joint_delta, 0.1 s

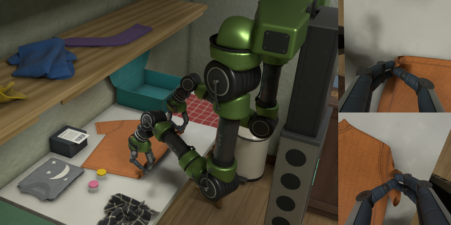R joints -1 -8 122 10 -83 164, 432 -200 68, -13 -3 -99, -94 -32 13, 0, tips 0 -3 141, 12 7 145, -12 6 145. L joints -22 -5 114 -17 -81 -149, 438 101 39, -13 -2 -99, 97 19 -14, 0, tips 0 4 141, 12 -8 145, -12 -8 145. Torso joints 610. Base. Camera -229 1225 1040, 39 -78 -49, -89 -46 3

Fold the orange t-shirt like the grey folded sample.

R492572459491442521500t500513493i500487494m500488494 L520532483528461476500t500487493i500513494m500514494 B500500500
